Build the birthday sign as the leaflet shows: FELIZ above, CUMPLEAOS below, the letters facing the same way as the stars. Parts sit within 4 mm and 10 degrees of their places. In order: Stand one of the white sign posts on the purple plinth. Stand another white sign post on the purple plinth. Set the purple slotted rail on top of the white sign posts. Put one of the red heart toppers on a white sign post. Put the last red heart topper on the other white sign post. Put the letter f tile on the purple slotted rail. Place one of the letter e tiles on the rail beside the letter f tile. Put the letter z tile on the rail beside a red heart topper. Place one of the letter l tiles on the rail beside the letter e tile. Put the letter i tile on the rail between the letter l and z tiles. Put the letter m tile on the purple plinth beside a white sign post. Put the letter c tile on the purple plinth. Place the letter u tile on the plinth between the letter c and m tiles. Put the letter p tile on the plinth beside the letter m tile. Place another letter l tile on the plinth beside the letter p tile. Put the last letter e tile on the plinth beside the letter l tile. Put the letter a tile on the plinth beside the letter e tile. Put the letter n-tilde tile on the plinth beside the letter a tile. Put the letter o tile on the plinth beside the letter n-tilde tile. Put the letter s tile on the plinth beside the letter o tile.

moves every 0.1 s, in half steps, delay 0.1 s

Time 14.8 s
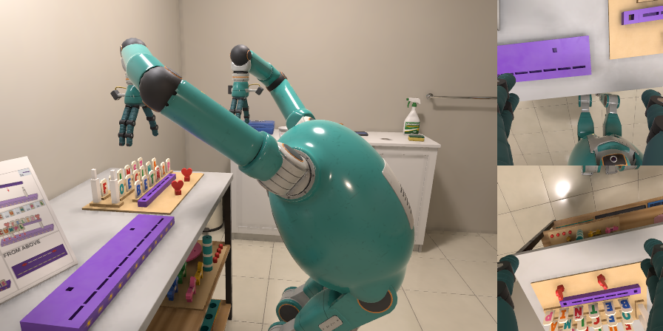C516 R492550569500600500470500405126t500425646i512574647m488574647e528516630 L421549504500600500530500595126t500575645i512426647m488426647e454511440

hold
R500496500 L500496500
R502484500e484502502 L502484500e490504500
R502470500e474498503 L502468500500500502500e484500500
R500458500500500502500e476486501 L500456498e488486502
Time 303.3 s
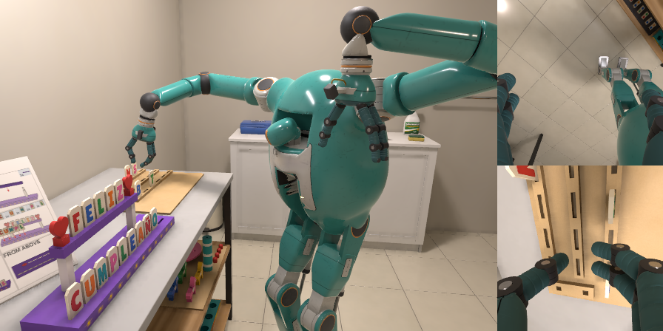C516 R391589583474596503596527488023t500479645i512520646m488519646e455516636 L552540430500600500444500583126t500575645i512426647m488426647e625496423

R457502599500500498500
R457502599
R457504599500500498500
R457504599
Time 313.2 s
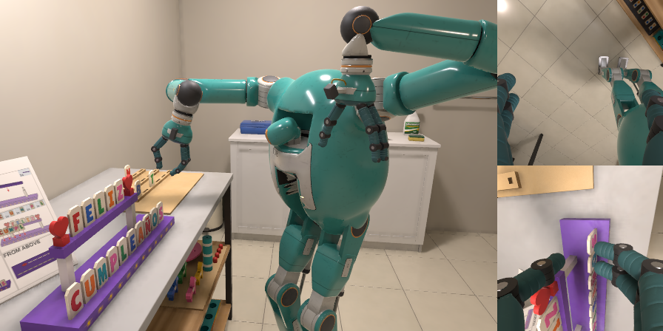C516 R439574506468595503594533487030t500475645i512522646m488522646e438521576 L552540430500600500444500583126t500575645i512426647m488426647e625495423

hold
hold
hold
hold
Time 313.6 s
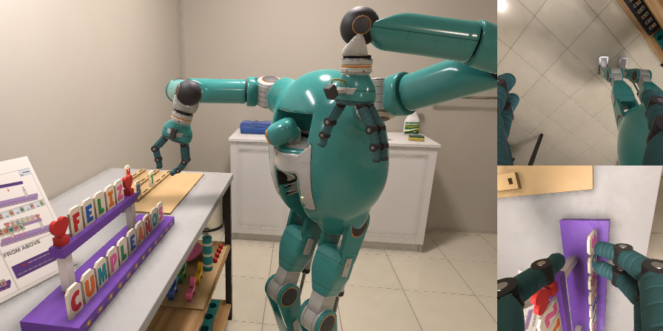C516 R438574506468595504594533487030t500475645i512522646m488522646e438521576 L552540430500600500444500583126t500575645i512426647m488426647e625495423

hold
hold
hold
hold
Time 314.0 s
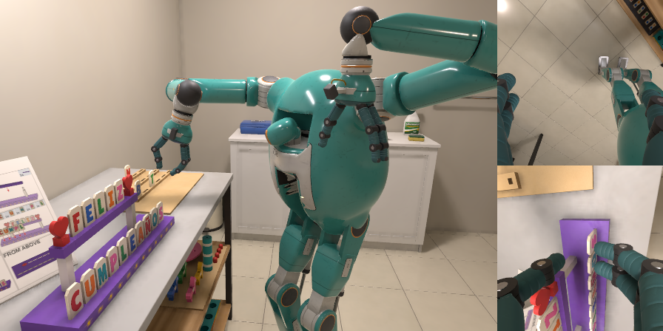C516 R438574506468595504594533487030t500475645i512522646m488522646e438521576 L552540430500600500444500583126t500575645i512426647m488426647e625495423

hold
hold
hold
hold
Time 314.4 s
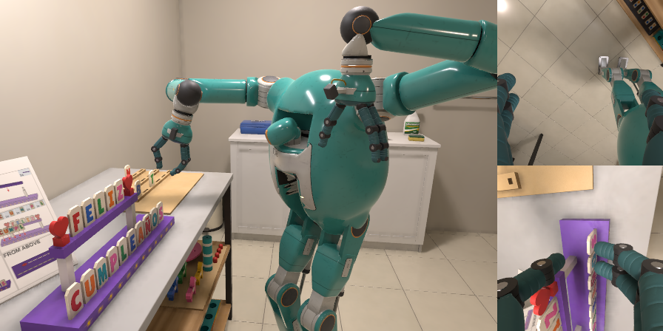C516 R438574506468595504594533487030t500475645i512522646m488522646e438521576 L552540430500600500444500583126t500575645i512426647m488426647e625495423

done
